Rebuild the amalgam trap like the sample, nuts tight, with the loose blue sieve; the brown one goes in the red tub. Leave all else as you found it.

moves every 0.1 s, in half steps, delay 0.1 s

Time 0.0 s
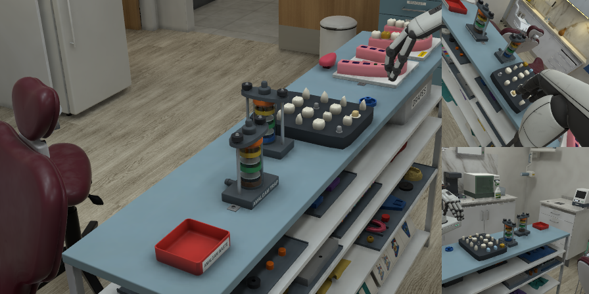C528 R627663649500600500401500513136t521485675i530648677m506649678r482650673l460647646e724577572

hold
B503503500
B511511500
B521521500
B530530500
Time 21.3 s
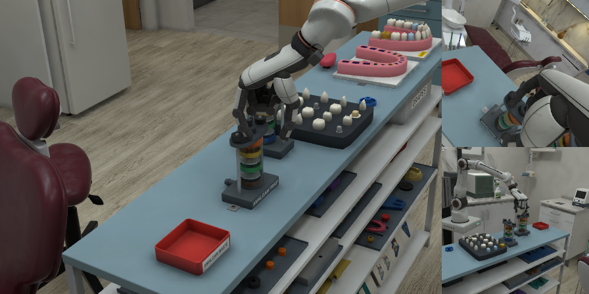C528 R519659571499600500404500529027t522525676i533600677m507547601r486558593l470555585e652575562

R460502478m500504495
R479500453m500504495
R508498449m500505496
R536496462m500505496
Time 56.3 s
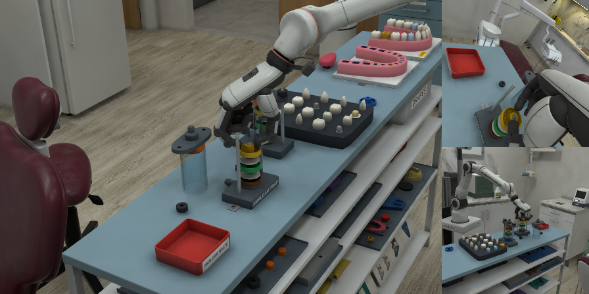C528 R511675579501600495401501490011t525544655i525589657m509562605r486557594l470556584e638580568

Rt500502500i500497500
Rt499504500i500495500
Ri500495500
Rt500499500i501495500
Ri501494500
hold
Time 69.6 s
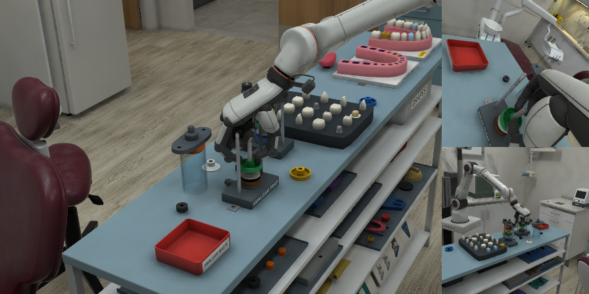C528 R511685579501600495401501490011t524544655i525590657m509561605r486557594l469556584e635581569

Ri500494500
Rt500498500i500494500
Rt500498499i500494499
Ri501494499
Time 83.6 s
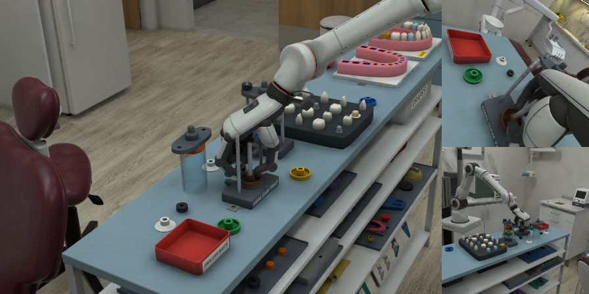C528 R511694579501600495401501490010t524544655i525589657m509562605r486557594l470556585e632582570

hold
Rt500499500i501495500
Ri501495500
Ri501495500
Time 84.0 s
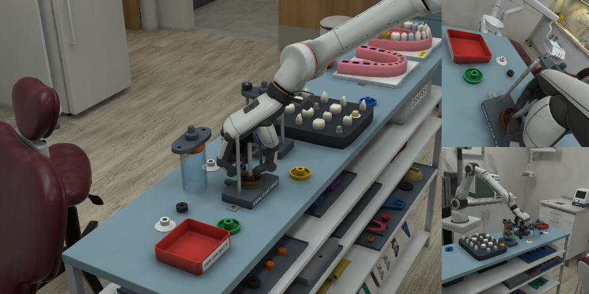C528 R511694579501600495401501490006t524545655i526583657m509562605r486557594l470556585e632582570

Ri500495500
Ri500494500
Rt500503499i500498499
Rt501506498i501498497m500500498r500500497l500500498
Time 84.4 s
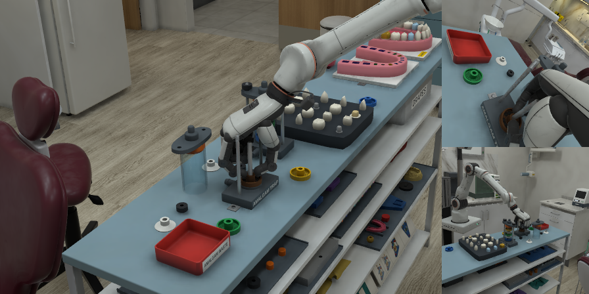C528 R511694579501600495401501490005t524544655i526579658m509562605r486557594l470556585e632582570

R504496501m500500495r500500496l500500496
R504476501t501506498i501496498r500500496
R502454500i500496499m500500495r500500496l501501496
R500432500t500506499i500495499m500500496r500501496l501501496
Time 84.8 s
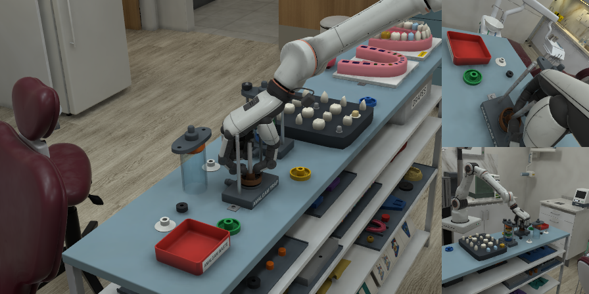C528 R511691579501600495401500490003t524547654i526580656m509562600r486557590l470556581e633582570

R502422500t500506498m500500496r500501496
R502418500t501507497i501494497m500500496r500501496l500501497
R502418500t501508497i501492496m500500496r499501496l500501497
R502418500m500500496r499501496l500501497
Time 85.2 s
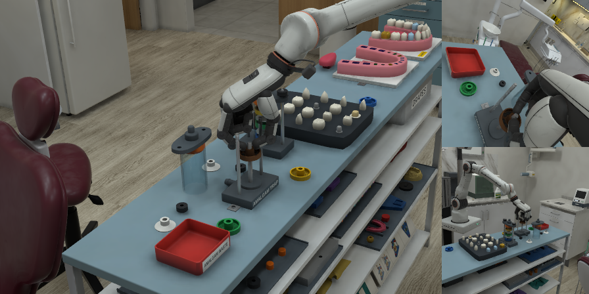C528 R511672579501600495400500490003t524547655i526580657m509562594r486558584l470558576e639579568

R500418498m500501496l500501497
R497418493m500501497r500502498
R493422484
R481440462500498500500t501509496m500501498r500502498l500501499
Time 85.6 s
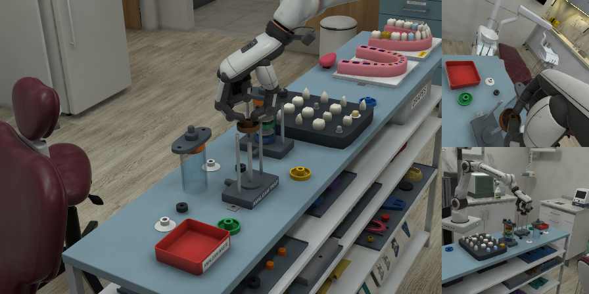C528 R510656578501600495400500490003t524547655i526580657m509563590r486559581l469559573e642578567

R469466439500496500500
R460500425500496500500
R455526420500496500500t501508497i502493497
R457538420500496500500
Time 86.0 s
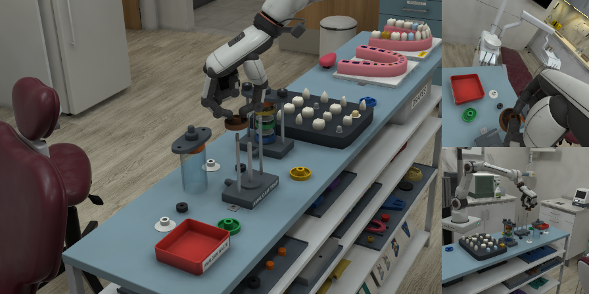C528 R503652564501600495401501488004t524547655i526580657m509564589r486561580l469559573e638580565

R457542418498494502500i502492496
R459540420
R457542420500496502500
R457542420500496502500
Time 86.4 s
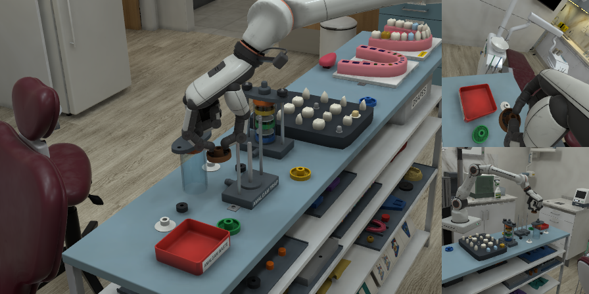C528 R493660547502600495401501484003t524547655i527580658m509564589r486561580l469559573e628584561

R457546420500496502500
R460552425500496502500
R465562432497496504500
R475576450497496504500
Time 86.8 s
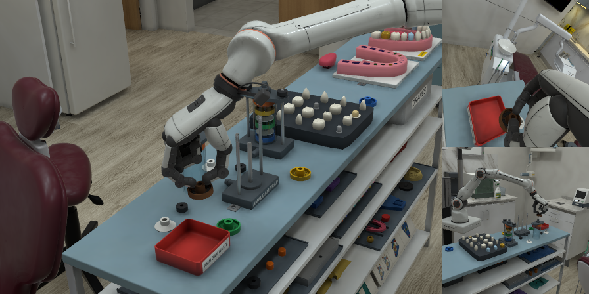C528 R483673527503600496402502481003t524547655i527580658m509564589r486561580l469559573e614593554

R482588468
R493594484
R501590496
R504572503
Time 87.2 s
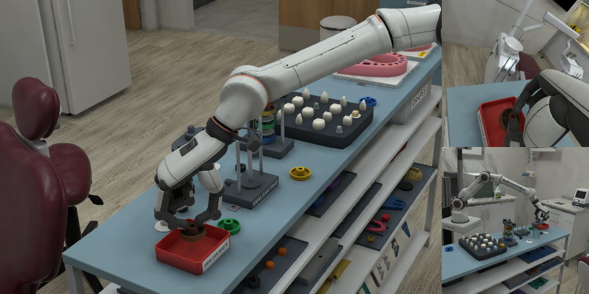C528 R480693522502600495402501480003t524547655i527580658m509564589r486561580l469559573e608599552

R503550505
R503524505
R502506502
hold
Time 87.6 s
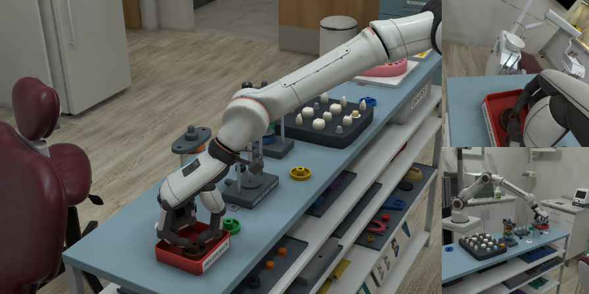C528 R480700522501600495402500480004t524547655i527579657m509564589r486561580l469559573e607600551

hold
Rt501507497i501494497
R504500503t500502499i500498499
Rt500499500i500501500
R504498503t500498500
R504478503t500497500i500503500
R502452502t500497500i500503500
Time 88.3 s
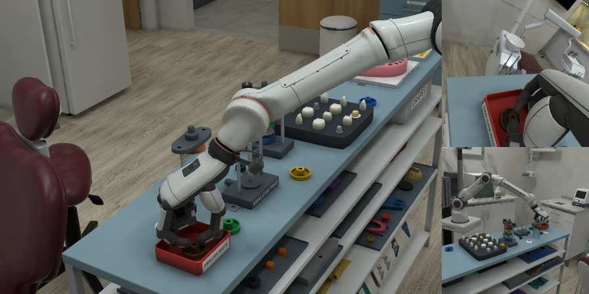C528 R480700523502600495402501480005t524546655i527580657m509564589r486561580l469559573e607600552

R502420502t500495500i499509500m500498506r500499502l501498503
R502404500t500498500i498508500m500499508r500497509l500498504
R502392500t500500499m500499508r500499507l501497508
R505392505m500500509r500499504l501499504
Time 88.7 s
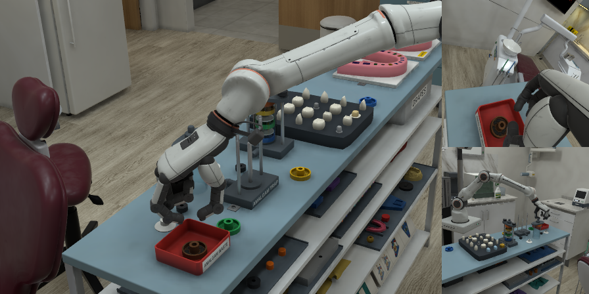C528 R480682522501600495402500480013t524541655i525589657m509562595r486558585l469557576e610597552

R511396516t500502500m500500508r500500503l501500502
R520404531500502498500t500501500m500500506l501500502
R536428552500504498500r500500503l500500502
R551452571500506500500m500500502r500500503l500500502
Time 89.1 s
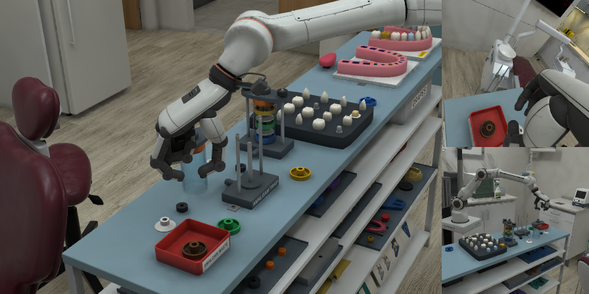C528 R483661527501600495402500481011t524543655i525590657m509562604r486558589l470556580e615592554

R559474583500506500500r500500503l500500502
R562488588500506498500l500500502
R562498588500506498500r500499502l501500502
R560498588500506498500l501499502
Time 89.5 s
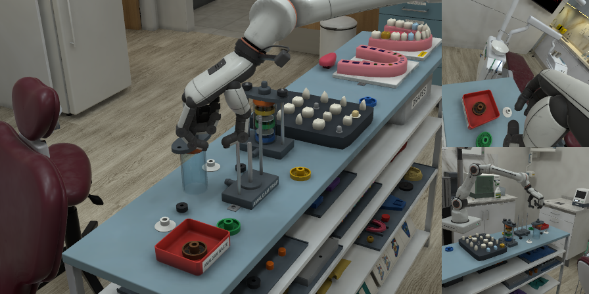C528 R495656545500600495401500486011t524544655i525590657m509562605r486558592l469556583e628584559

R562498588500506498500
R562498588500506498500
R562498588500506498500
R562498586500506498500
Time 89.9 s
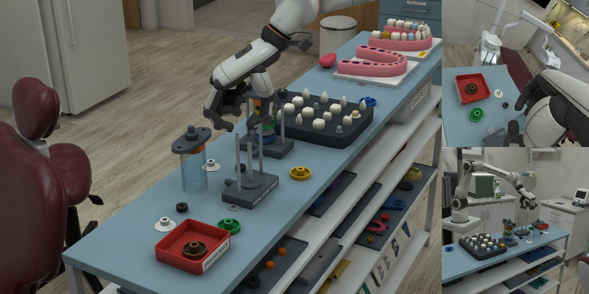C528 R508656564500600494400499491011t524544655i525590657m509562605r486557594l470555585e641578564

R562498586500506498500
R560498588503506496500
R560500588503506496500
R562500588500506498500
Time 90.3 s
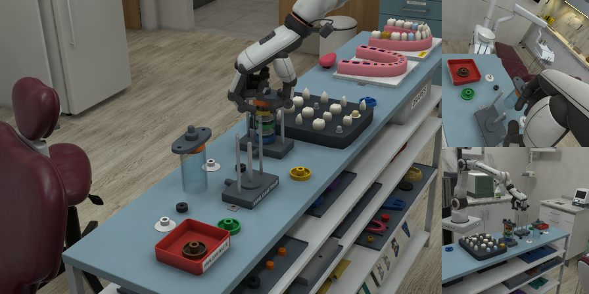C528 R523655586500600495400500496011t524544655i525590657m509562605r486557594l470555585e653575566

R562498588500506498500
R557498581500506498500
R537498550
R513500517
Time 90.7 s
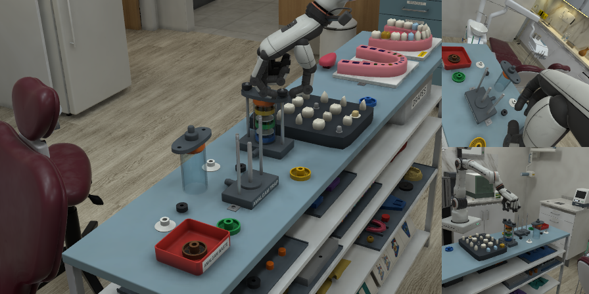C528 R534655602499600494400499500011t524544655i525590657m509562605r486557594l470555585e659574566

hold
hold
R527498536502504498500
R553498574502506500500
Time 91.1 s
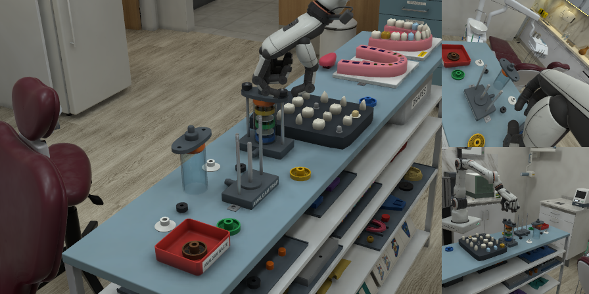C528 R534655602501600494400501500011t524544655i525590657m509562605r486557594l470555585e658574566

R562496588500506500500
R562498586498506500500
R560498586500506500500
R560498588500506498500
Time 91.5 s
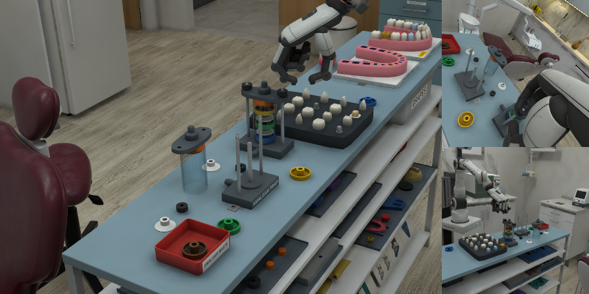C528 R549655624499600494400499506011t524544655i525590657m509562605r486557594l470555585e662574567

R560498586500506498500
R562498586500508498500
R560498586502508498500
R562498588502506498500
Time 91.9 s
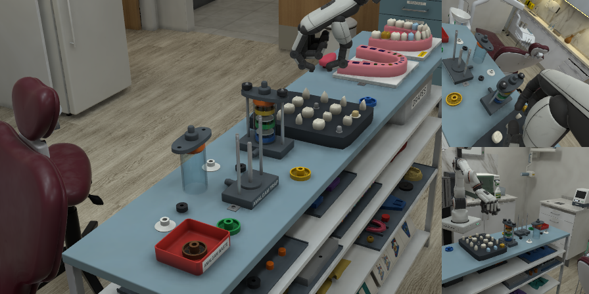C528 R562654643499600494401500511011t524544655i525590657m509562605r486557594l470555585e662574571

R560498586500506498500
R560498586500506498500
R559500583500506498500
R560500586500506498500
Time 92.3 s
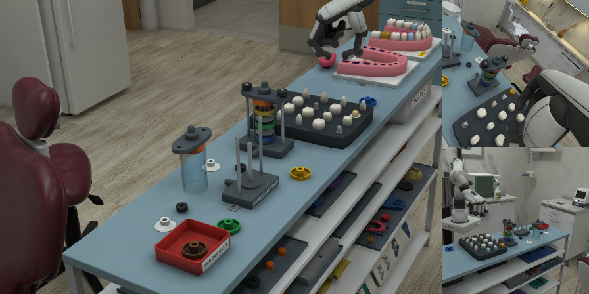C528 R575654662499600494401500515011t524544655i525590657m509562605r486557594l470555585e660576578

R560498586502506498500
R560498586502508498500
R561498584500508498500
R559504581500506498500
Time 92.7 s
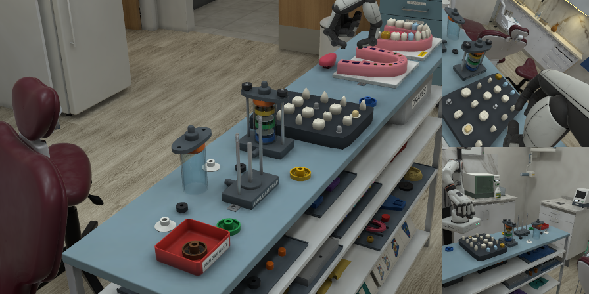C528 R586654679499600494402500520011t524544655i525590657m509562605r486557594l470555585e659577585

R556520578502506498500
R551540571502506498500
R537566550
R523588529502502500500
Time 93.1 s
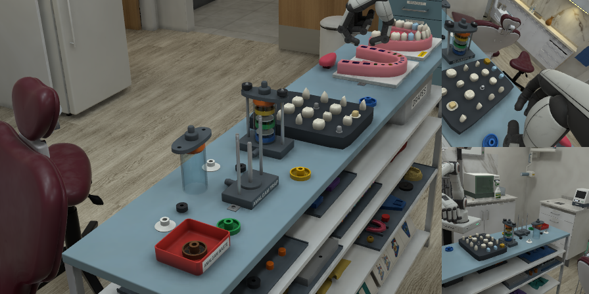C528 R599663697499600494403501524011t524544655i525590657m509562605r486557594l470555585e659583600

R508600510502502500500
R502602500
R499602496
R499594496
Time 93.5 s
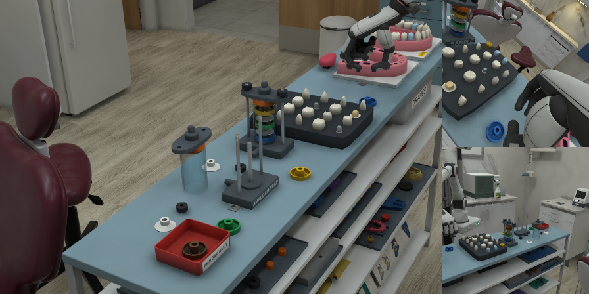C528 R600682699499600494403501525011t524544655i525590657m509562605r486557594l470555585e659586605

R499574496
R499552496
R499524496
hold
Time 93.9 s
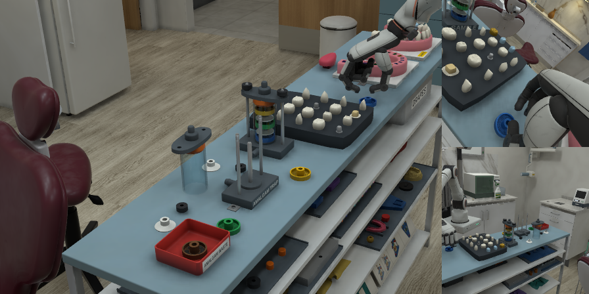C528 R600697699499600494403501525011t524544655i525590657m509562605r486557594l470555585e657589609

hold
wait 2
R498498498
R499498496
hold
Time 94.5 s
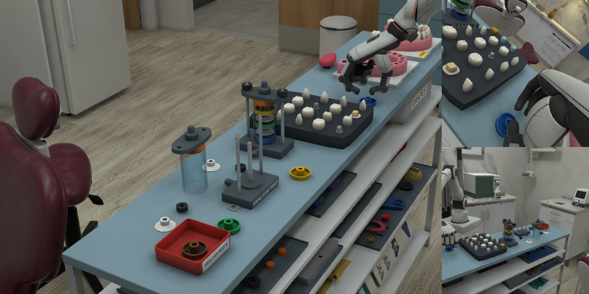C528 R600698699499600494403500525011t524544655i525590657m509562605r486557594l470555585e657589609

hold
hold
R502498498500496500500
R505500497500490500500
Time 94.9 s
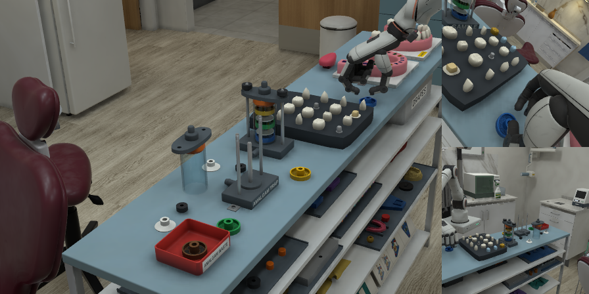C528 R600697698499600494403500524011t524544655i525590657m509562605r486557594l470555585e657589609

R505502497500486500500
R505502495500486500500
R505504495500484500500
R505506497500484500500
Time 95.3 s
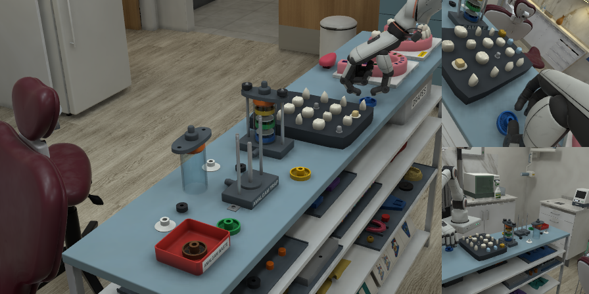C528 R601698698500600495401500514011t524544655i525590657m509562605r486557594l470555585e657590611

R505514497
R502516498500496500500
R500510498
R500502498
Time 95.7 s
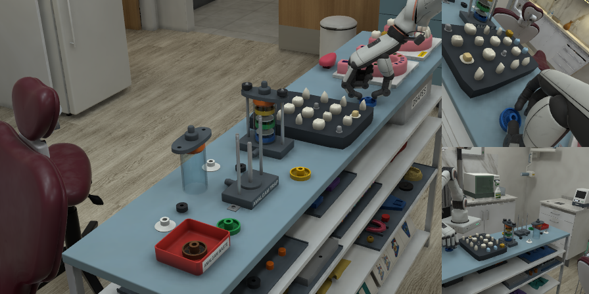C528 R602702698500600494400500507011t524544655i525590657m509562605r486557594l470555585e657592614

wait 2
Rt500502500i500497500
Rt500505500i500494500
Ri501494500
Ri501494499
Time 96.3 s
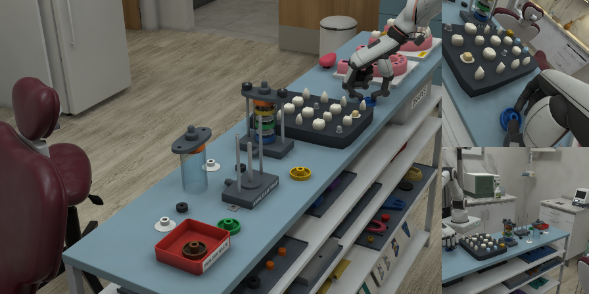C528 R602701698500600495400500508006t524547655i525586657m509562605r486557594l470555585e657592614

Rt500502500i501494499
Rt500497500i500499500
Rt500500499i500498499m499500499r500500499l500500499
Rt500502498i500498498m500500496r500501496l500501497
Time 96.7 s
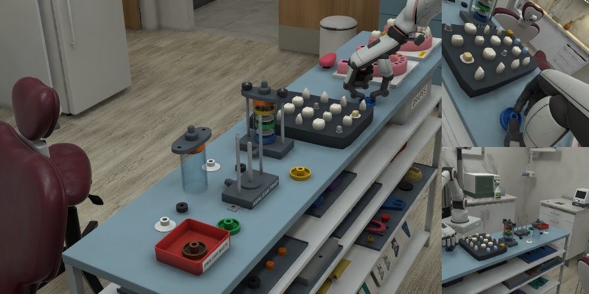C528 R602701698500600495400500508004t524547655i526582657m509562605r486557594l470555585e657592614

R500496498t501505498i501495498m500499495r500500496l501500496
R500474498t500504499i500496499m500500495r500500496l501501496
R500450498m500500495r500500496l500501497
R500422498t501505499i501496498m500500496r500501496l500501497
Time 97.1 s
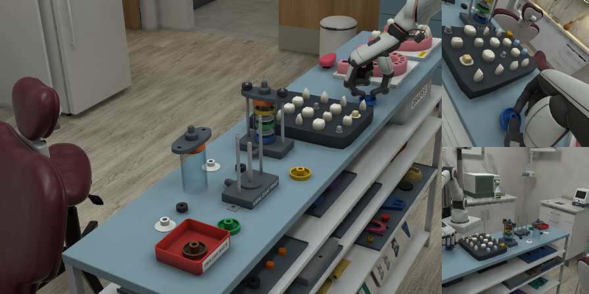C528 R601698698500600495400500508003t524548654i526581656m509562600r486557589l470556580e657592613

R499406496t501506498i501495498m500500496r500501496l500501497
R492398488t501507498i501494498m500500496r499501496l500501497
R482402476498498500500
R466420454t500508497i501492496m500501496r499501497l500501497
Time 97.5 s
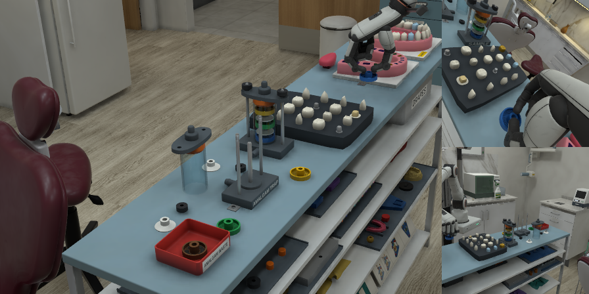C528 R600678696500600495400500508002t524548655i526581657m509562594r486558584l469558576e658587607

R451440437498498500500
R442458425500496500500t501508497m500501497r500501497l500501497
R439472418500496500500
R437480416498496500500m500501498r500502498
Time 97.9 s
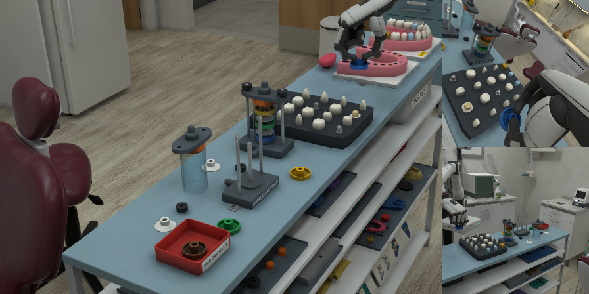C528 R590666683500600495400500505003t524548655i526581657m509563591r486559581l469559573e658582596

R437480416
R437482418500496500500
R437482418500496502500
R437480416498496502500
